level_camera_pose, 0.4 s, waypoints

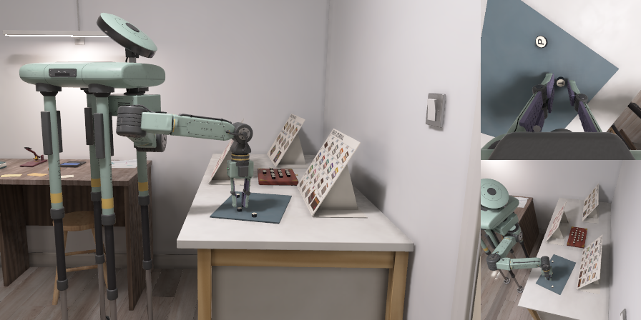R 2 420 1417, 0 100 0, -96 0 -28, 24. Base. Camera 462, 0 19 98, 100 -1 0
R501605604500600500404500472024 B500500500

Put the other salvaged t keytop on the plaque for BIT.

R500609604500600500404500472013
